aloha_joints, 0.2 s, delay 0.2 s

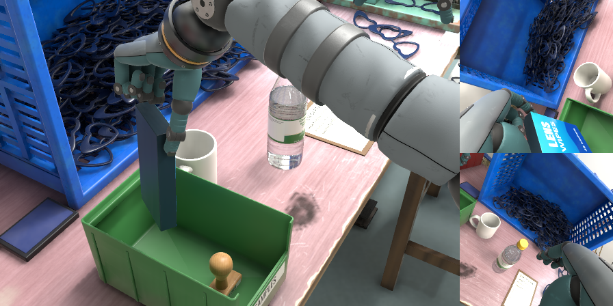R joints 127 20 -80 95 -89 100 -105, 413 -6 1080, 0 0 -100, 100 0 0, 96, tips 15 -12 123, 21 106 124, 4 106 125, -13 107 122, -28 104 102. L joints -50 135 60 61 112 -62 -23, 584 315 1022, 14 24 -96, -87 49 -1, 44, tips 15 -6 124, 15 -86 125, 7 -45 65, -10 -42 58, -22 -41 53. Torso joints 588. Camera 240 696 1400, 42 -64 -64, -85 -53 -1
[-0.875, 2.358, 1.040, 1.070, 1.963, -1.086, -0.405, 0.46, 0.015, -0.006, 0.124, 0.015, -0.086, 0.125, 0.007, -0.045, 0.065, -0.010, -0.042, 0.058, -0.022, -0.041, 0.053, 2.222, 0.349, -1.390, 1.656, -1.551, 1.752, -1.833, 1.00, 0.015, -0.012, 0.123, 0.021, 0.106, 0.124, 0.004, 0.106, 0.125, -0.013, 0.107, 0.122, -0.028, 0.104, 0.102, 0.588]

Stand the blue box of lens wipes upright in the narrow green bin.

[-0.967, 2.267, 0.973, 1.214, 1.962, -0.907, -0.359, 0.30, 0.015, -0.018, 0.124, 0.016, -0.075, 0.125, 0.007, -0.045, 0.063, -0.010, -0.042, 0.057, -0.022, -0.042, 0.051, 2.221, 0.351, -1.390, 1.660, -1.552, 1.751, -1.831, 1.00, 0.015, -0.012, 0.123, 0.021, 0.106, 0.124, 0.004, 0.106, 0.125, -0.013, 0.107, 0.122, -0.028, 0.104, 0.102, 0.588]
